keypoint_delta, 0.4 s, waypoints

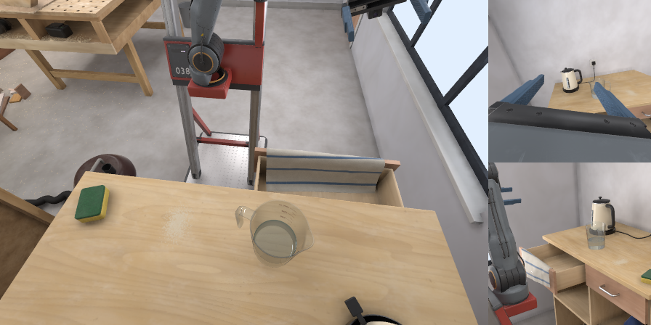R 308 227 529, -15 7 -99, -93 32 16, 128. Camera 1480, -2 81 58, 100 2 0

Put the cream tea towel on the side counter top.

R496513497491518501512506500
